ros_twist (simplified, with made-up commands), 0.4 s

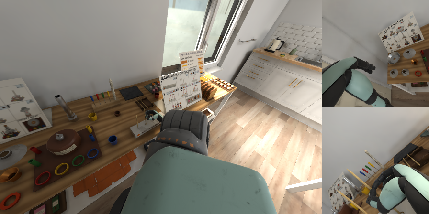R 248 -479 110, 75 65 7, 66 -75 -4, 0, tips 15 31 91, 17 43 91, 5 37 56. L 414 145 519, 0 0 -100, -100 0 0, 81, tips 13 10 103, 18 -89 104, 3 -90 105. Base. Head -73 42. Camera 68 -80 617, 15 -71 -69, -95 -30 10

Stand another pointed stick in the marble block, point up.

right_twist: {linear: {x: -0.010, y: -0.001, z: -0.039}, angular: {x: 0.01, y: -0.15, z: 0.00}}
right_gripper: {position: 0.000}
right_thumb: {thumb_x: 0.000, thumb_y: 0.000, thumb_z: 0.000}
right_index: {index_x: 0.000, index_y: 0.000, index_z: 0.000}
right_middle: {middle_x: 0.000, middle_y: 0.000, middle_z: 0.000}
left_twist: {linear: {x: 0.000, y: 0.000, z: 0.000}, angular: {x: 0.00, y: 0.00, z: 0.00}}
left_gripper: {position: 0.081}
left_thumb: {thumb_x: 0.000, thumb_y: 0.000, thumb_z: 0.000}
left_index: {index_x: 0.000, index_y: 0.000, index_z: 0.000}
left_middle: {middle_x: 0.000, middle_y: 0.000, middle_z: 0.000}
cmd_vel: {linear: {x: 0.000, y: 0.000}, angular: {z: 0.000}}
head: {pan: 0.00, tilt: 0.00}
